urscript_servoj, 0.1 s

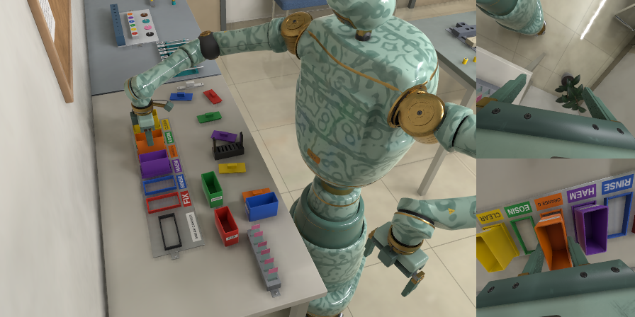R joints 68 51 -67 70 105 -101 63, 534 -415 91, 0 0 -100, 26 97 0, 43. L joints 48 104 -58 137 111 -85 61, 270 410 178, 1 -1 -100, 0 100 -1, 110. Torso joints 368. Base. Camera 823 631 1039, -37 -60 -71, -85 53 0
servoj([1.1783, 0.8957, -1.1772, 1.2262, 1.8360, -1.7673, 1.0909]) # right
rq_move(154) # right
servoj([0.8355, 1.8167, -1.0190, 2.3892, 1.9334, -1.4834, 1.0709]) # left
rq_move(0) # left
set_torso([0.368])
set_base([0.000, 0.000, 0.0000])

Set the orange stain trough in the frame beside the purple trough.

servoj([1.1718, 0.8895, -1.1775, 1.2154, 1.8277, -1.7563, 1.0902]) # right
rq_move(163) # right
set_base([0.000, 0.000, 0.0001])
